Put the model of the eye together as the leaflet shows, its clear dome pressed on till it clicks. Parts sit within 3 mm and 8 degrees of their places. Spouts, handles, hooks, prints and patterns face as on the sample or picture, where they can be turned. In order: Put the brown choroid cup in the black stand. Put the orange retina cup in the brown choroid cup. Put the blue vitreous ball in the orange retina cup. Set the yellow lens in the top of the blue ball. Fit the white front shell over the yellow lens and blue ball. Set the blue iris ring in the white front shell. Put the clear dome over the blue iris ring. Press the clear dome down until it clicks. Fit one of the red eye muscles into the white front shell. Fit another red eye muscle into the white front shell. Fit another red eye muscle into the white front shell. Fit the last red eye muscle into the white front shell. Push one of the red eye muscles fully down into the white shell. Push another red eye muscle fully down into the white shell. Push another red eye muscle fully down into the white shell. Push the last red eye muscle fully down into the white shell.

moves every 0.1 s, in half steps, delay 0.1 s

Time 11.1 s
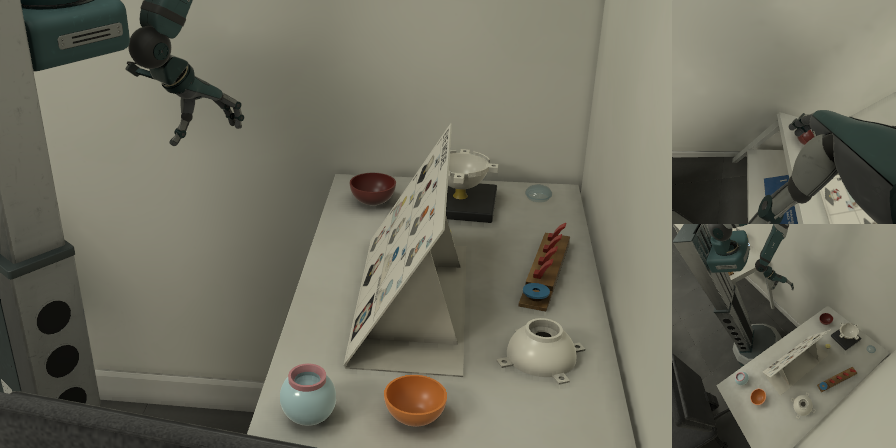C528 R433669668500600500574500567096t515475616i521616618m504617619e443535670

R604510532500514500500t500504501
R612516533500514500500t500501501i500495502m500497501
R614520533500512500500t500511503i500487504m500492502
R614522533500510500500t500498499i500500499m500499500
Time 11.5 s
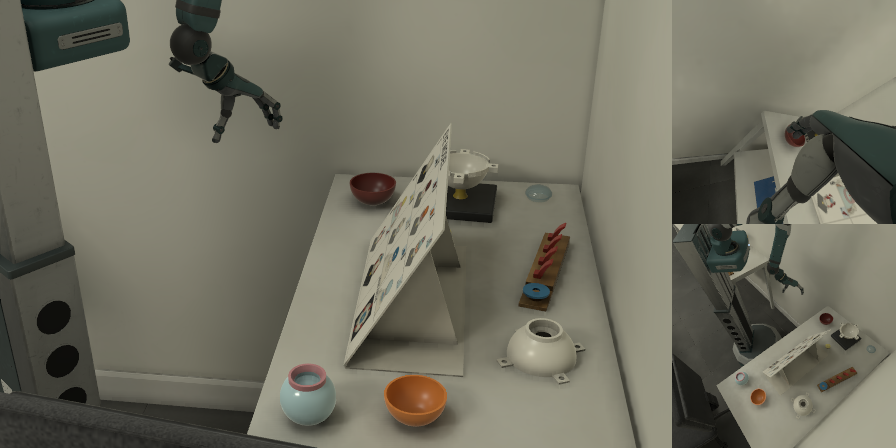C528 R455671675499600500581500559096t515480619i521611621m504613621e447532663

R614526531500510498500t500503500i500499500m500499500
R612530531500508498500t500512504i500494502m500497501
R610532533500506498500t500499500i500503499m500501500
R610536533500506500500i500506498m500503499
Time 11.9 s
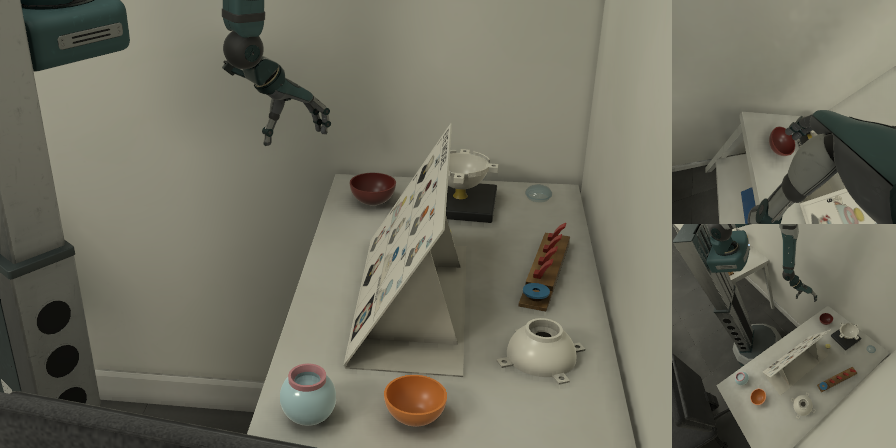C528 R480678682500600500585500553096t515489622i521605623m504609622e452538660

R608540531500506500500t500491497
R606544531500506498500i500503499
R602552530500504498500m500501500
R588556525500504498500
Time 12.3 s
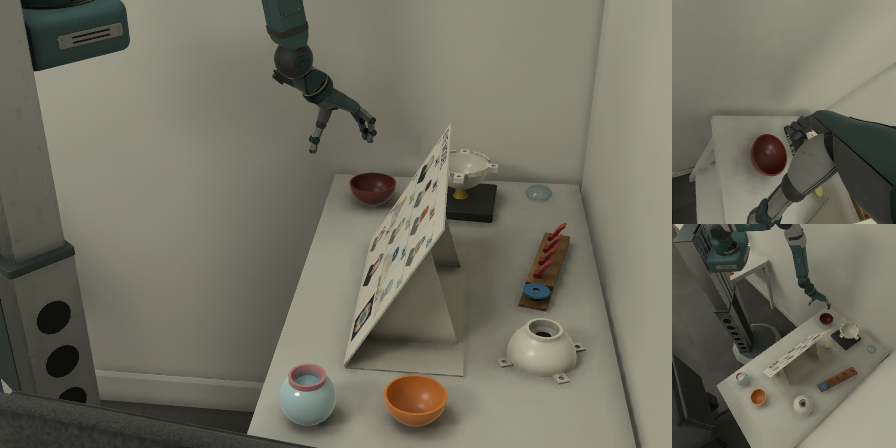C528 R503687690499600500587501549096t515481619i521613620m504613621e456553658

R569558520
R543550511
R518532505
R504514500
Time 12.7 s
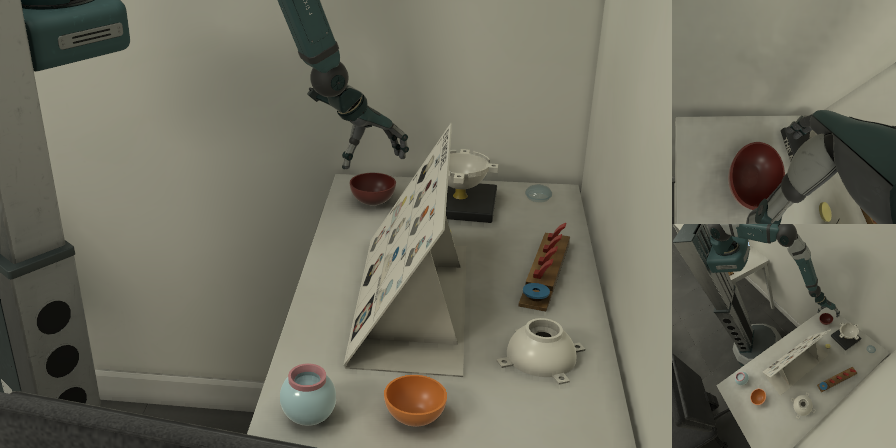C528 R516698693499600499588501548096t515480619i521613620m504614621e457568657

R498506500
hold
R500500500
hold
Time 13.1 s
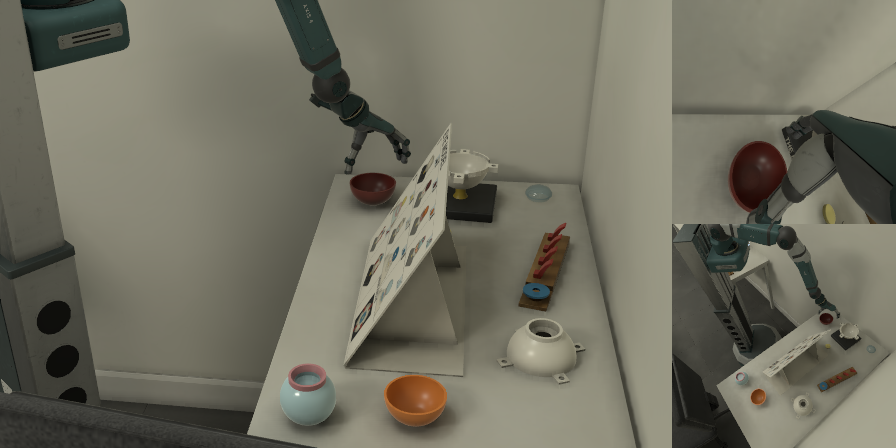C528 R516699693500600500588500548096t515480619i521613620m504614621e457568657

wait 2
R496506500t500504501i500499500m500499500
R494514500t500510503i500495502m500497501
R492524499t500505502i500498501m500499501
R494534498t500510503i500494502m500496501
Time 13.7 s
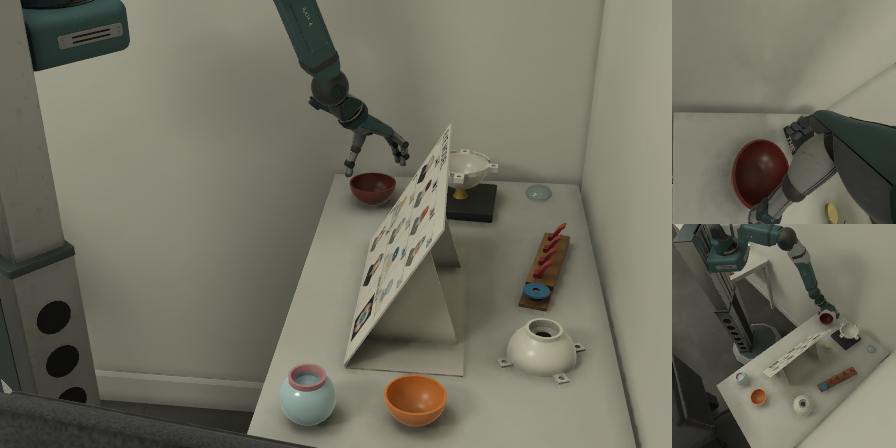C528 R515703693500600500588500548096t515487621i521610621m504612622e456571657

R496536498t500516504i500490503m500494501
R498532500t500517503i500489503m500493501
R500522500t500493498i500505498m500502500
R500512500t500481495i500510498m500505500
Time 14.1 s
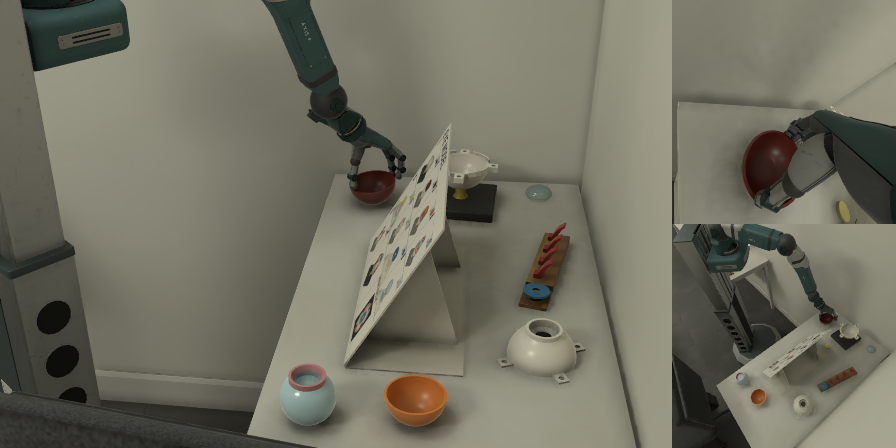C528 R515708693500600500588500548090t515499624i521602624m504607623e455578656

Ri500509498
Rt500492498
Rt500499500
hold
Rt500505502i500493503m500494502
Rt500513504i500487504m500488503
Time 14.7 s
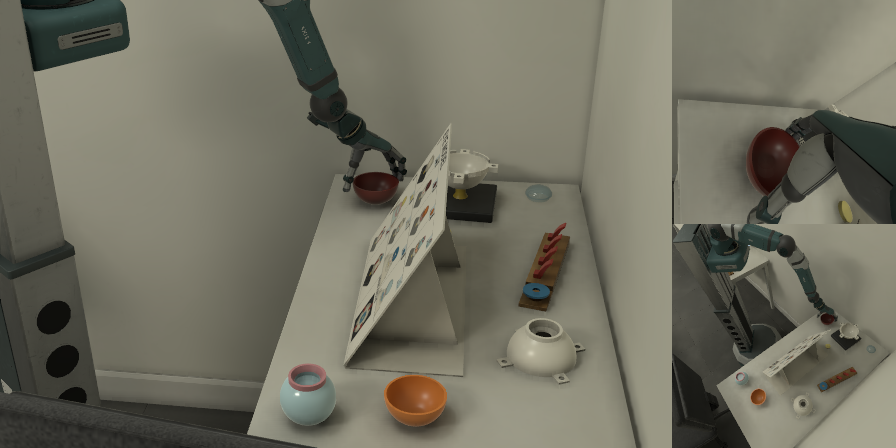C528 R515709693500600500588500548096t515482620i521611622m504611623e455578656

Ri500488503m500488502
Ri500492501m500489500
Rt500497499i500497501m500501500
Rt500502500i500495501m500501500
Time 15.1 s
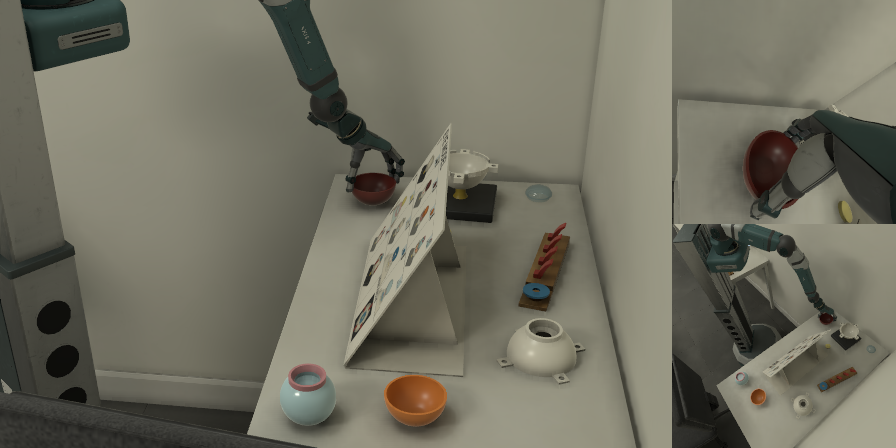C528 R515709693500600500588500548096t515489623i521600625m504600625e455578656

Rt500508502i500493502m500500501
Rt500510502m500498500
Rt501510502i500493501m500496500
Rt501514504i499487501m500492500
hold
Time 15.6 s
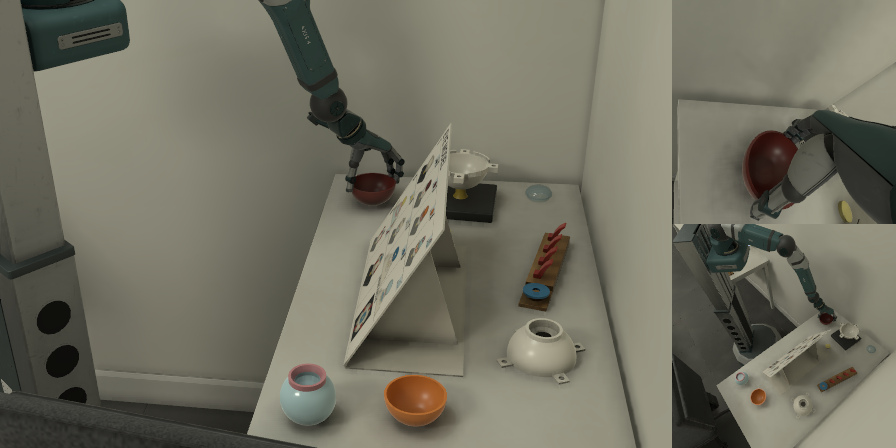C528 R515709693500600500588500548095t515490623i522600625m504600625e455578656

hold
R498496500i500491501m500496500
R500488500
R502466500
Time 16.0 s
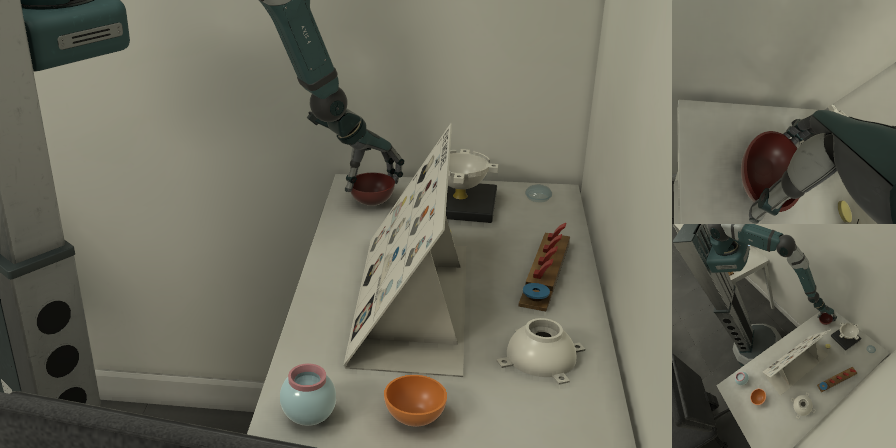C528 R514708693500600500588500548095t515488623i521597625m504598625e455577657

R504440500
R510410499500502500500
R516390497
R526384496500504500500
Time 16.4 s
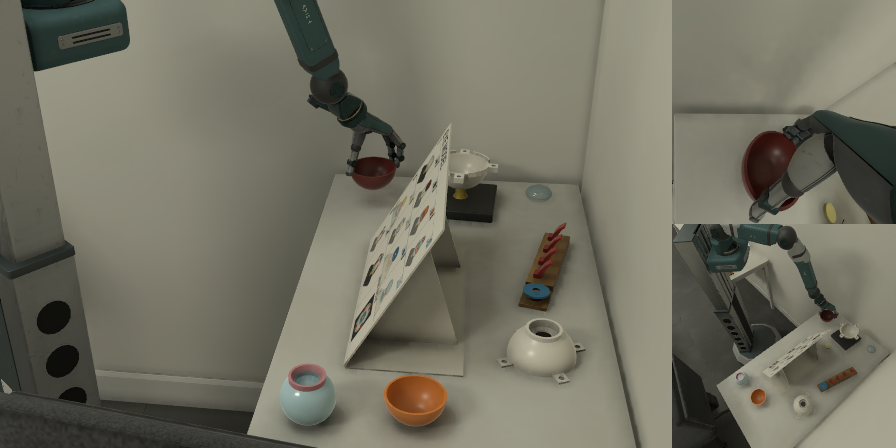C528 R517690693500600500588500547095t515488623i521597625m504598625e457559657

R537384495
R544388496500504502500
R553390494500506502500
R559394493500506502500
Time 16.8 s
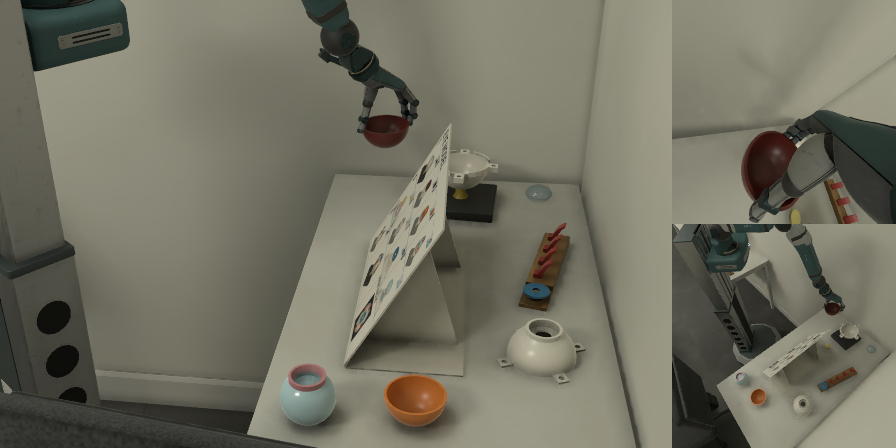C528 R524669692500600500589500545095t515488623i521597625m504598625e456541653

R563398491500506500500
R569402489500506500500
R575404490500506500500
R579408490500506500500
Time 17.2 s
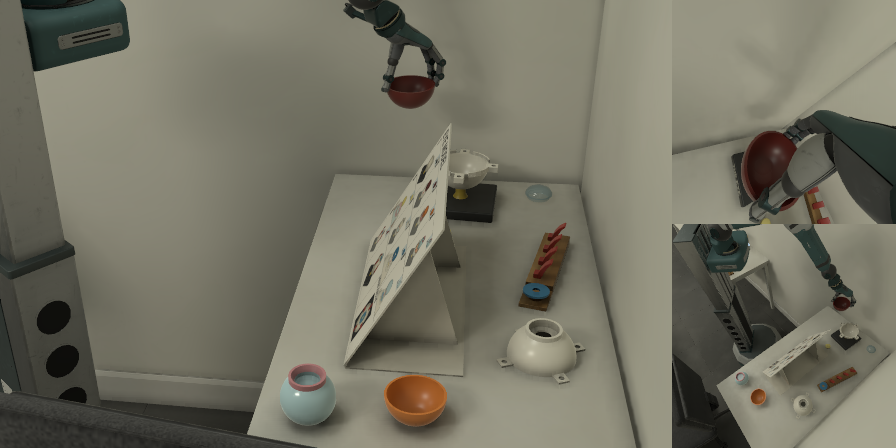C528 R538647690500600500591500541095t515488623i521597625m504598625e455533649

R581414488500506500500
R583424489500506500500t499514503m501496500
R579434490500506498500
R559456493500504498500
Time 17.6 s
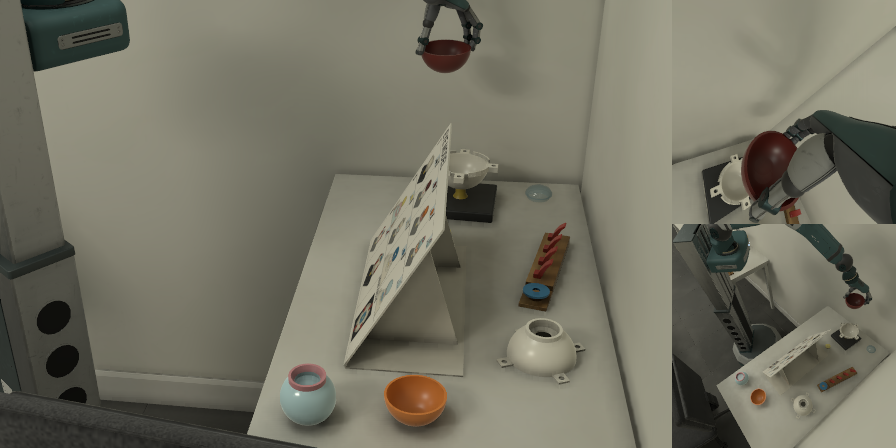C528 R556629688499600500593501536095t515488623i522597625m504598625e458537645

R532480497
R512494497
hold
Rt501514504i499491501
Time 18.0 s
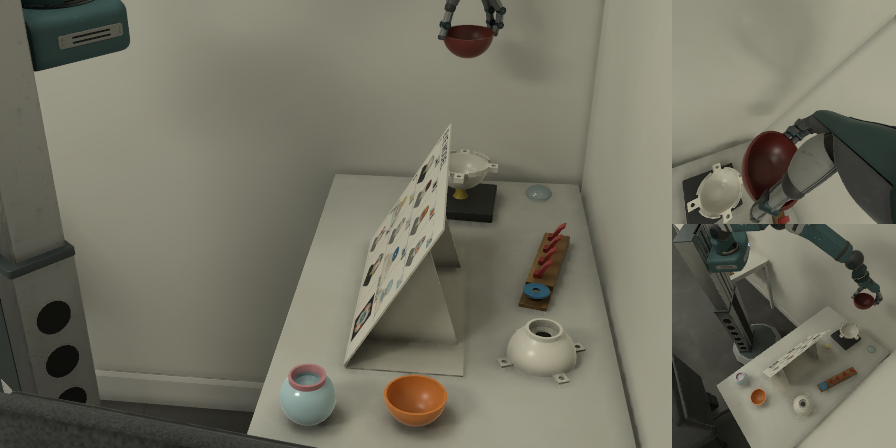C528 R562624687500600500594500535095t514488623i522597625m504598625e459540645

hold
hold
R500504500
R500514500e500516500
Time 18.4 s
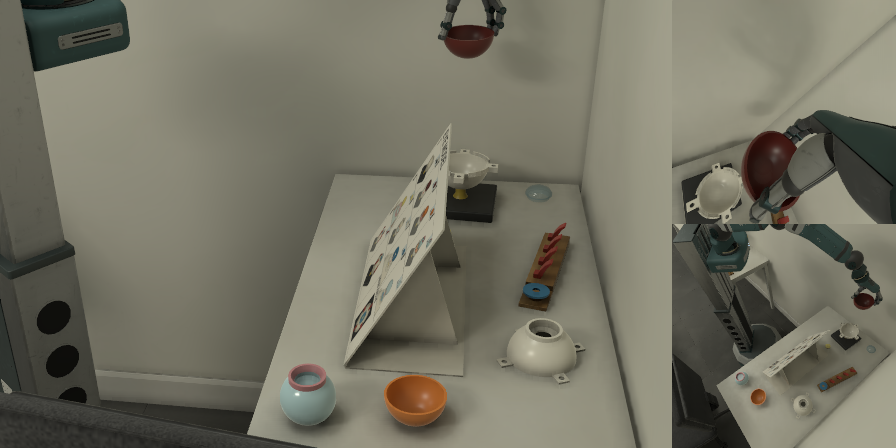C528 R562625687500600500594500535095t515488623i521597625m504598625e459540645

R500524500e500528500
R500534500e500536500
R500540500e500540500
R500550500e502548500
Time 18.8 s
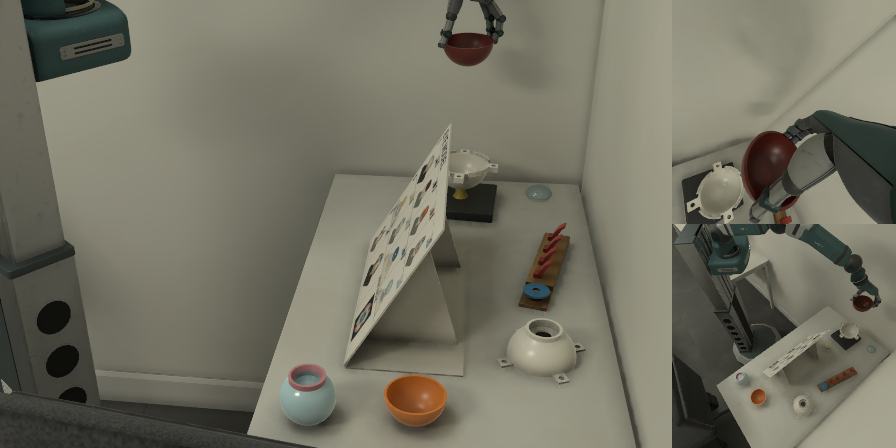C528 R562631687500600500594500535095t515488623i521597625m504598625e459548645

R500554500e502550500
R500548500e500546500
R500544500e500544500
R500540500e500542500
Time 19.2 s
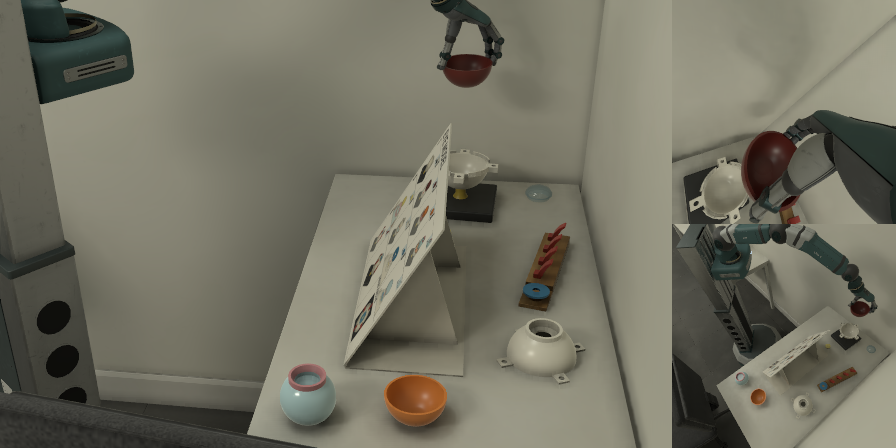C528 R562642687500600500594500535095t515488623i521597625m504598625e460558645

R500538500e500540500
R500540500e500540500
R500538500e500540500
R500540500e500542500
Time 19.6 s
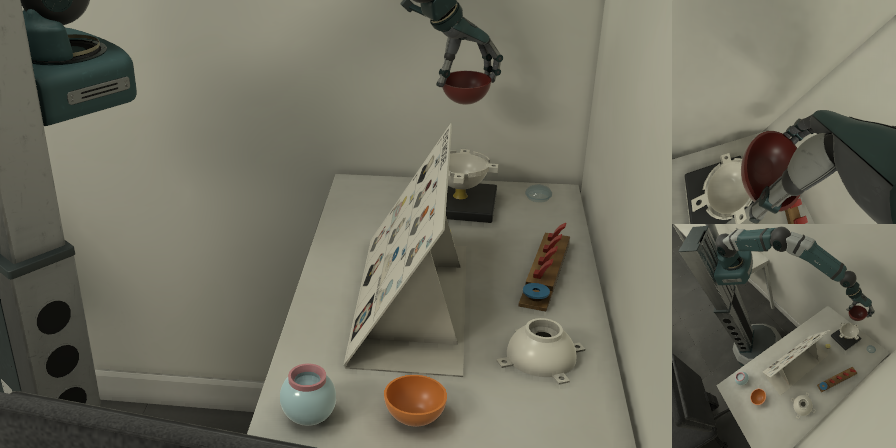C528 R562651687500600500594500535095t515488623i521597625m504598625e460567645

R500542500t502514504i499491501m500495501e500542500
R500540500e500540500
R500536500e500538500
R500536500e500538500
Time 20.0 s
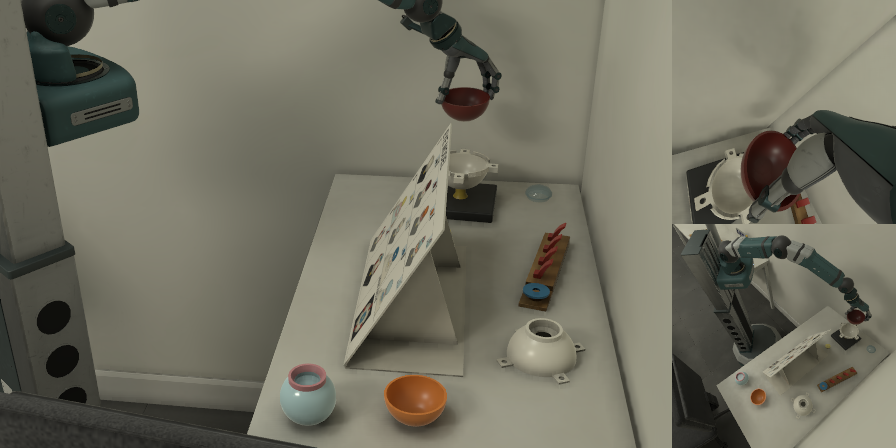C528 R562660687500600500594500535095t516487623i521597625m504597626e460576645

R498540500e500538500
R500540500t499514504e500540500
R500538500e500540500
R500540500e500540500
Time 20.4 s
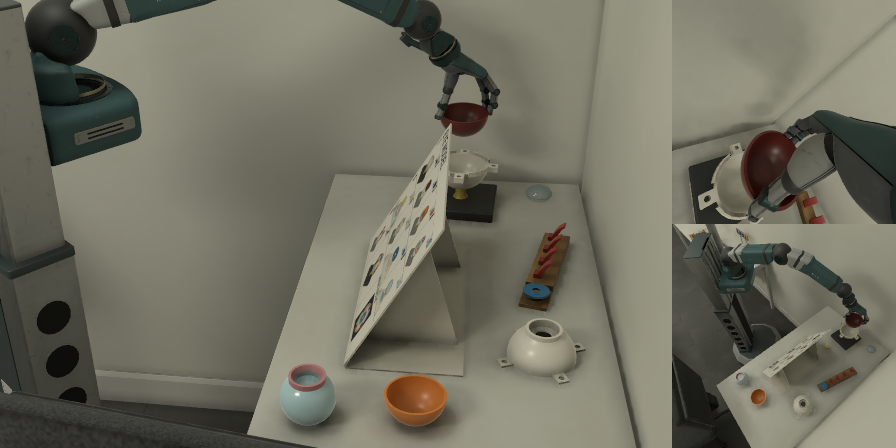C528 R562669688500600500594500535095t516488623i521597625m504598626e459585645

R500538500e500538500
R500534500e500536500
R500534500e500536500
R500532500e500534500
